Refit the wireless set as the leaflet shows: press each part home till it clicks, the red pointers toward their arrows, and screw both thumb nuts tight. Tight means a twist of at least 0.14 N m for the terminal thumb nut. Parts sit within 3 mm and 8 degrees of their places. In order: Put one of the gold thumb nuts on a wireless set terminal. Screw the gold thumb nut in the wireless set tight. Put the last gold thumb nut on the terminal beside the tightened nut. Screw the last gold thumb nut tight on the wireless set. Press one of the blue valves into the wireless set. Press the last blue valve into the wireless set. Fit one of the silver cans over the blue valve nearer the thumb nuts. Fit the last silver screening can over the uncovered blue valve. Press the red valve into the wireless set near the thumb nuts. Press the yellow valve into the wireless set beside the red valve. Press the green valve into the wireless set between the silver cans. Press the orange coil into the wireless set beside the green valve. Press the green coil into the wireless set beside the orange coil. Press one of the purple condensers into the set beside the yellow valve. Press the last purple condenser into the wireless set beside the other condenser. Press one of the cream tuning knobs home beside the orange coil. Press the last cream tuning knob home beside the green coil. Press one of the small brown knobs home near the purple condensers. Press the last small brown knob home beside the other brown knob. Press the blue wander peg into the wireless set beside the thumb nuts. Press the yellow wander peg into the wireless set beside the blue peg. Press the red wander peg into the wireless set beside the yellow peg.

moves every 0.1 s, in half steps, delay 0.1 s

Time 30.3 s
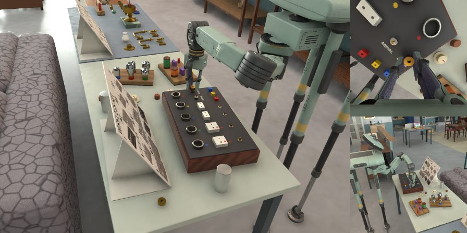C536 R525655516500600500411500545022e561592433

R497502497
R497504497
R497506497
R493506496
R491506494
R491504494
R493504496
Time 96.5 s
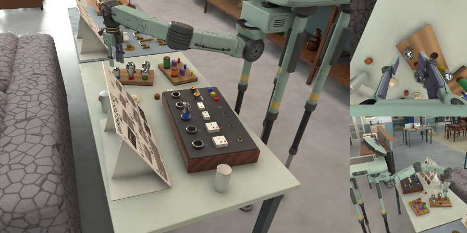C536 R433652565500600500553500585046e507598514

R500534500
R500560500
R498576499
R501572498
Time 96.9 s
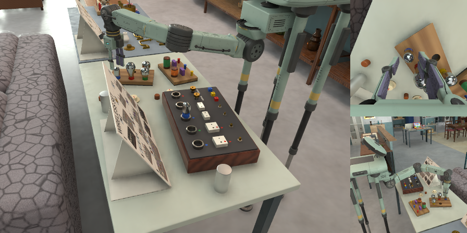C536 R433660565500600500553500585046e506603512

R500550500500498500471
R501522498499498502500
hold
hold
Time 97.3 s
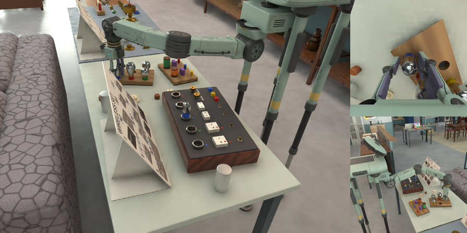C536 R433669565500600500553500585038e506606511

hold
hold
hold
hold
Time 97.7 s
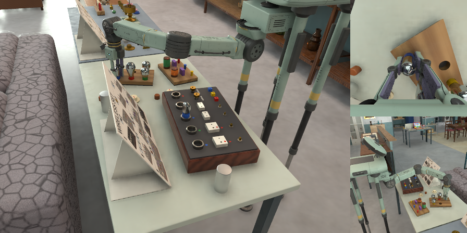C536 R433669564500600500553500585028e506606511

hold
hold
R500478500
R500454500
R500420500
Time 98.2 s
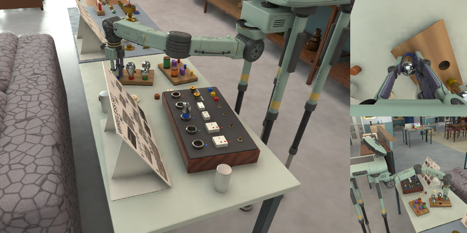C536 R433666564500600500553500585027e507604512

R501400498
R510386486
R523392467
R542418434
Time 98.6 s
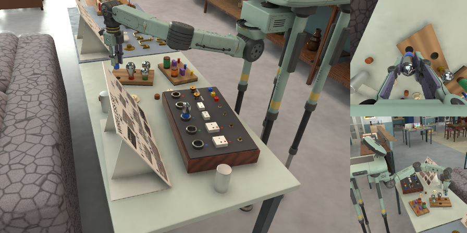C536 R434645563499600500553500585027e510594511

R561446409
R572474391501500498500
R575492387
R578502384
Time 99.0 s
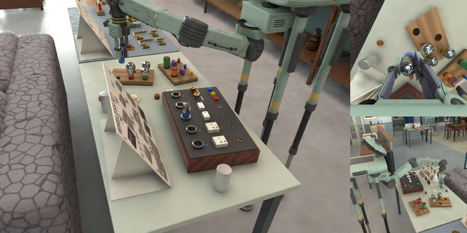C536 R445635547499600500553501585027e520589498

R577502386
R575502387
R575502387
R577502386
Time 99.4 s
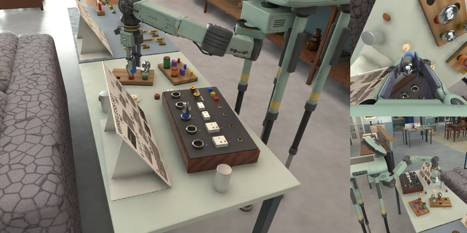C536 R461635523499600500553500585027e540589480

R578502384
R576502383
R576502385
R578502384
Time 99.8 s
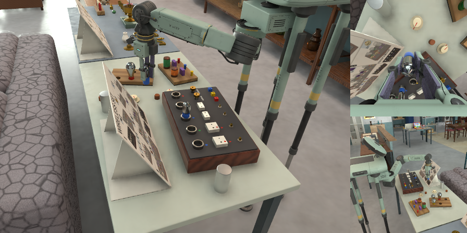C536 R479635496499600500553500585027e566592468

R575500387e589522478
R576500385
R575500387
R577502388e581496500
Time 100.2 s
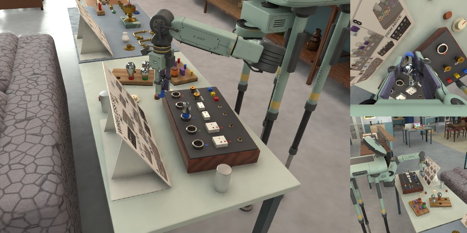C536 R495635472499600501553500585027e585597464

R577502386e577484508
R578504384
R576512385
R573536389
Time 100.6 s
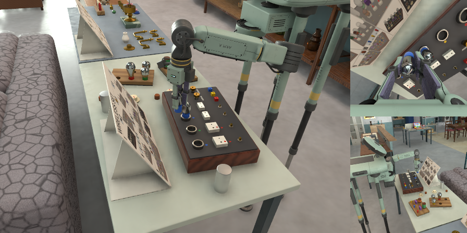C536 R511636449500600501553500585027e599596465

R568556398
R551558422
R532544450
R514524477
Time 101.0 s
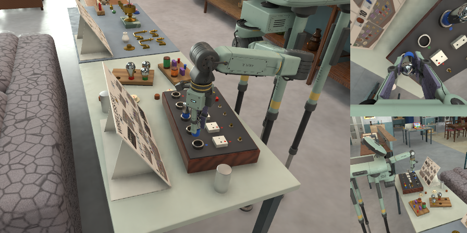C536 R524646430500600501553499585027e605603464

hold
hold
hold
hold
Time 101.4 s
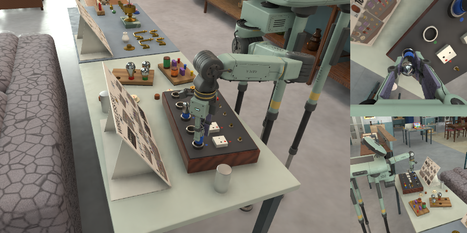C536 R525648428500600500553500585027e606604464

hold
R498502499
R496504499
R496508499
R498508499
R500510500
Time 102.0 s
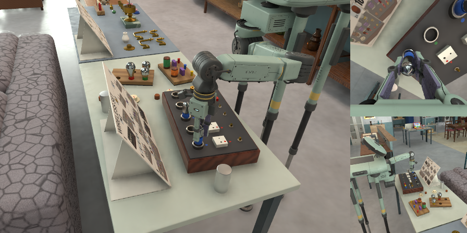C536 R524649428500600500553500585027e605604464

R500510500
R500510500
R500510500
R499510502
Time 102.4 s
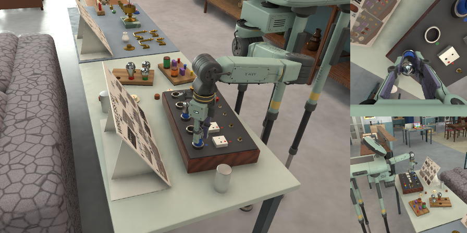C536 R524651428500600500553500585027e606605464

R499510502
R500510500
R500510500
hold
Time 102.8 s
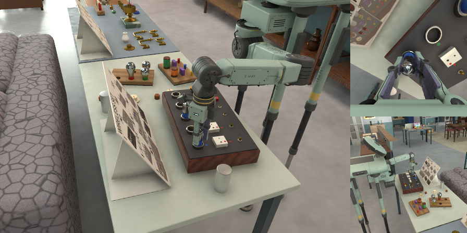C536 R524653428500600500553500585027e606606464

R498502499
R498496499
hold
hold
R500500500500500500500
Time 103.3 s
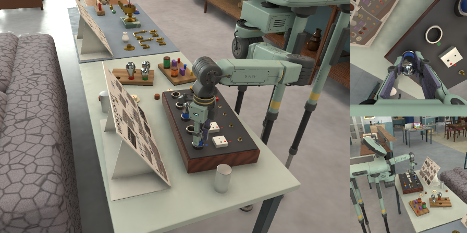C536 R525653428500600500553501585027e606606464

hold
hold
hold
R500500500500500500500
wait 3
R500500500500500500515
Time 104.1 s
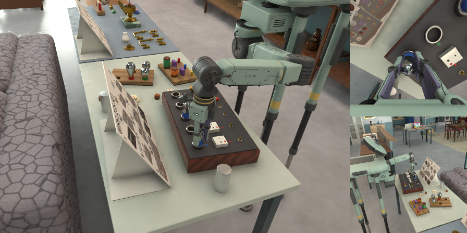C536 R525653428500600499553501585027e607606464

R500500500500500500510
hold
hold
R500498500500500500531
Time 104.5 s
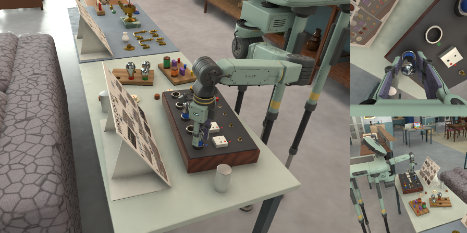C536 R525653428500600499553501585038e607606464

R500482500502500499500
R498458499
R498430499
R498412499
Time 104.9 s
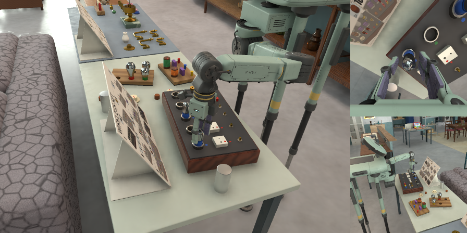C536 R524645428500600500553500585058e605602465

R507428487
R518460472
R536492441
R552510412
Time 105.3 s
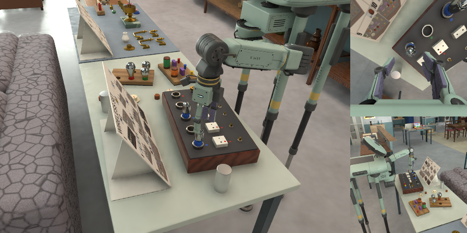C536 R527635424500600500553500585068e603597465

R562534398
R564558397
R553576417
R534580443
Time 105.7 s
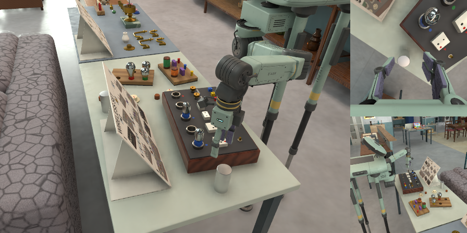C536 R539643404500600501553499585068e603601464

R516566471
R504544491
R501522498
R500508500
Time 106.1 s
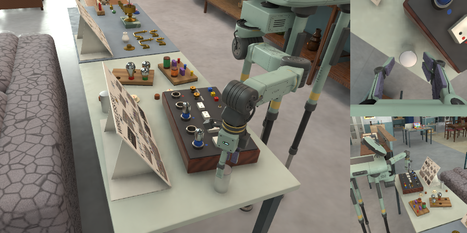C536 R543655398500600501553499585068e603608463

hold
hold
R500504500
R500512500
R500532500
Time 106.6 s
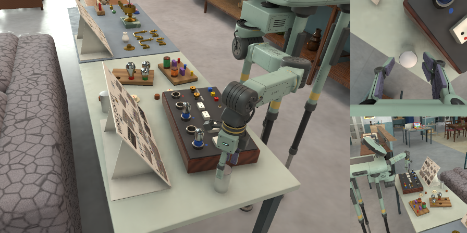C536 R543655398500600500553500585068e604608463

R501546498
R501546498
R500534500500500500466
R500516500
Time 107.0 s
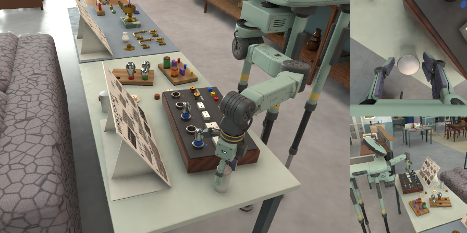C536 R543664398500600500553499585068e605613463

hold
hold
R500500500
hold
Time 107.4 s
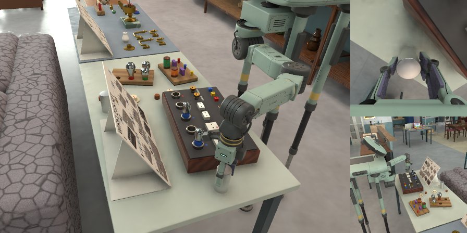C536 R543665398500600500553500585045e605613463

hold
hold
hold
hold
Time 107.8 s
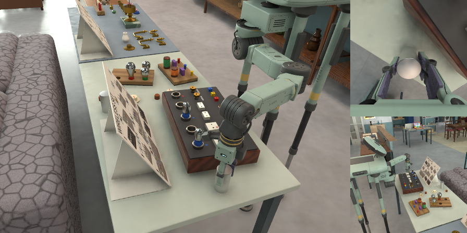C536 R543665398500600500553500585045e605613463

R500480500
R499454502
R494420509
R489398520
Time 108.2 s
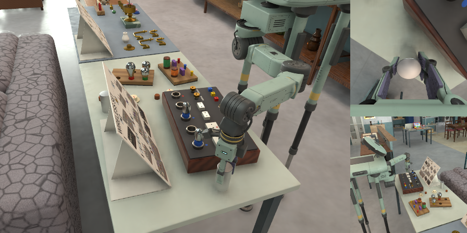C536 R543661398500600500553500585045e604611463

R478388536
R468386550
R464390559
R463398563
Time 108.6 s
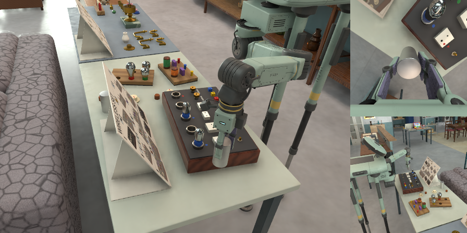C536 R538639405500600500553500585045e602599465

R463428563
R461458562
R463490561
R466512557
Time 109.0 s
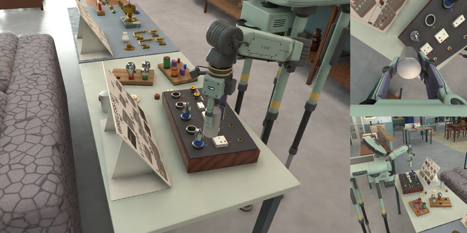C536 R530623418500600500553500585045e600591467

R474540545
R482562528
R493576513
R497578503
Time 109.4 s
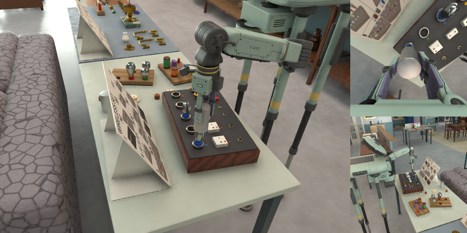C536 R525631428501600500553500585045e603596466

R500560500
R500536500
R502516501
hold
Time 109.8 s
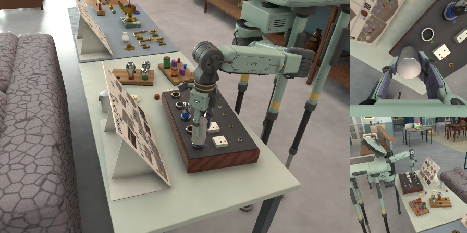C536 R524643428500600500553500585045e605600465

R500500500
hold
hold
hold
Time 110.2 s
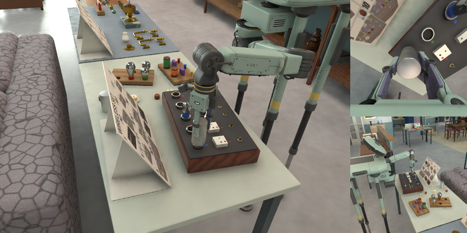C536 R524643428500600500553500585045e605600465

R501502498
R501504498
R501508498
R500510500
R500510500
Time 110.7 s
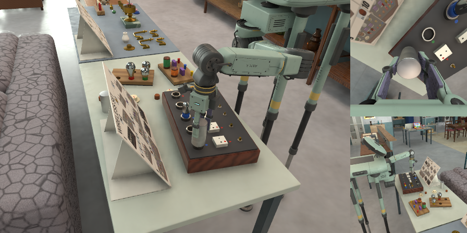C536 R524644428500600500553500585045e605600465

R500510500
R500510500
R500512500
R500510500
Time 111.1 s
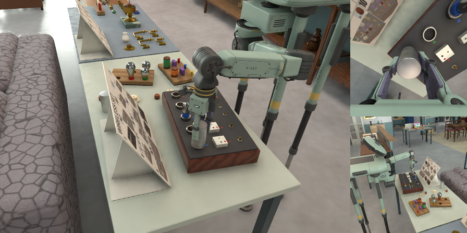C536 R525646428500600500553500585045e605602465

R500510500
R500510500
R500512500
R500508500
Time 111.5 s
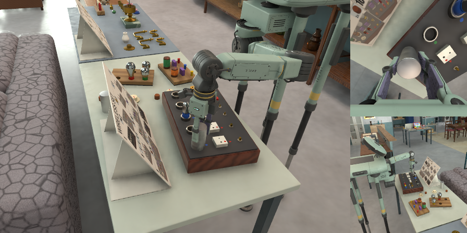C536 R525648428500600500553500585045e605603464

R500502500
R500500500
hold
R500498500
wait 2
R500478500
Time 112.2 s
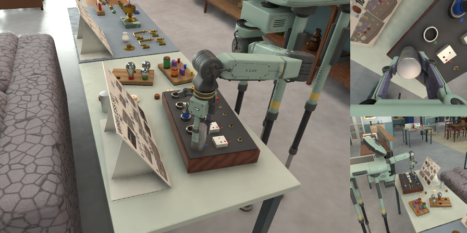C536 R525648428500600500553500585045e605603464

R500454500499500502500
R499422502
R499402504
R496402515
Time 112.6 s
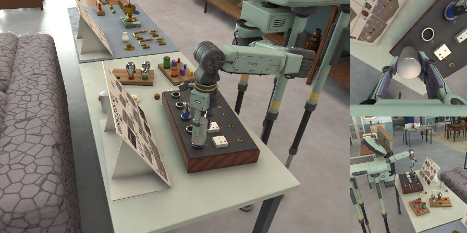C536 R525639428499600500553500585045e605598465

R494418531
R487452559
R480480584
R476498599
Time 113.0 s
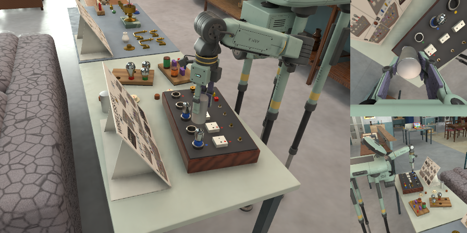C536 R522622437499600499553501585045e603589468

R477502604
R477504604
R477506597
R481526572
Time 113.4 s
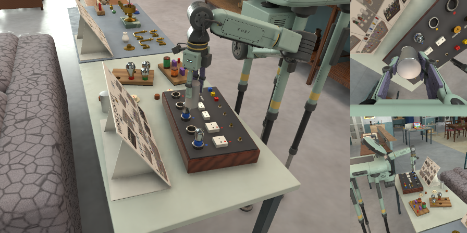C536 R518622456499600499553501585045e604587469

R487552548
R494578523
R498588506
R500572500
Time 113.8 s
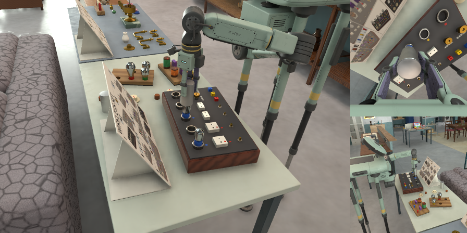C536 R515632467500600499553501585045e604590468

R500548500
R500522500
hold
hold
